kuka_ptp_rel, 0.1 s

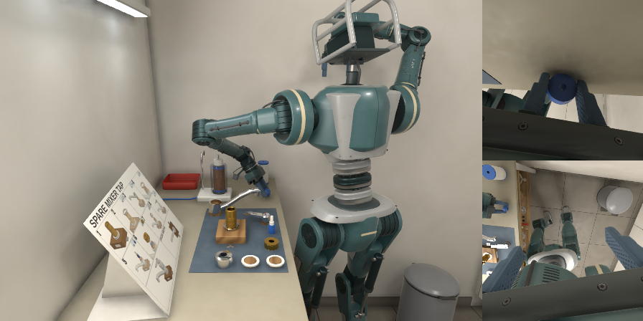R joints 158 33 -113 96 -34 104 -122, 320 -146 533, 0 0 -100, 0 -100 0, 110. L joints 73 52 -108 100 -69 60 -96, 335 174 19, -37 -41 -83, 75 -66 -1, 36. Torso joints 482. Base. Camera -826 674 570, 91 -30 -30, -32 -95 -2

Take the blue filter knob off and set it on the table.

L: PTP_REL {A1 2.93, A2 -0.11, A3 -2.57, A4 2.93, A5 -3.57, A6 -1.42, A7 4.51}
L: GRIP(0.0)
